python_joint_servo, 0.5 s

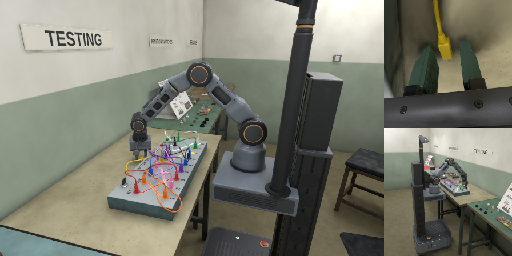R joints -11 39 97 -17 41 -96, 555 58 20, 10 -18 -98, 87 49 1, 29. Torso joints 434. Base. Camera 35 958 532, 27 -90 -34, -96 -29 2
arm.servo_j([-0.188, 0.673, 1.697, -0.294, 0.721, -1.679])
arm.gripper.move(0.029)
torso.move(0.434)
base.move(0.000, 0.000, 0.000)

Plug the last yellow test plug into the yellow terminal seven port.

arm.servo_j([-0.188, 0.685, 1.696, -0.298, 0.711, -1.674])
arm.gripper.move(0.000)
